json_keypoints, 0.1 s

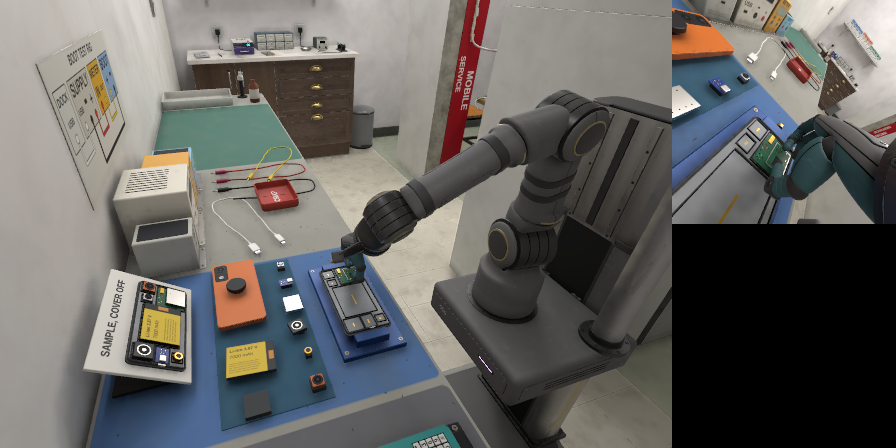R 406 -53 29, 1 0 -100, -1 -100 0, 13, tips 14 21 90, 14 56 92, 5 37 62. Base. Camera 616 469 503, -27 -80 -54, -95 32 1
{"arm": {"points": [404.3, -53.0, 148.8, 405.7, -36.5, 28.9, 405.4, -69.1, 28.8], "thumb": [13.9, 21.0, 90.3], "index": [14.5, 55.7, 91.6], "middle": [4.9, 36.6, 62.3]}, "base": [0.0, 0.0, 0.000]}

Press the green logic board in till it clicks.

{"arm": {"points": [404.0, -53.1, 142.7, 404.7, -37.8, 22.8, 404.4, -67.1, 22.6], "thumb": [14.5, 23.0, 90.3], "index": [14.4, 53.8, 91.1], "middle": [4.8, 36.6, 62.0]}, "base": [0.0, 0.0, 0.001]}
